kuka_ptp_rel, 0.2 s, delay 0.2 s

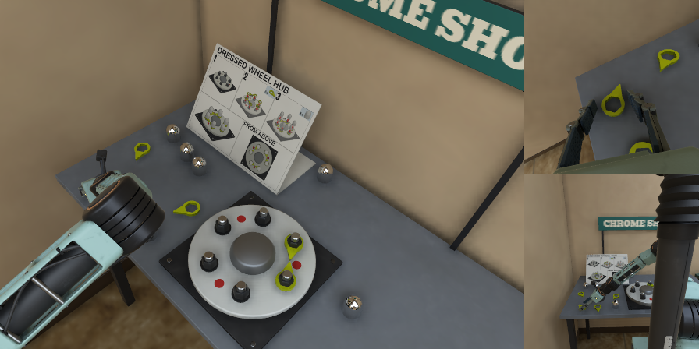R joints 7 65 50 105 3 -2 110, 479 446 28, 14 73 -67, 98 -20 -1, 69. Torso joints 396. Base. Camera 236 -403 951, 50 45 -74, 71 -70 6

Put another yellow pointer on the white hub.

PTP_REL {A1 -0.04, A2 0.10, A3 -0.02, A4 -0.13, A5 -0.04, A6 0.06, A7 -0.04}
GRIP(28.5)
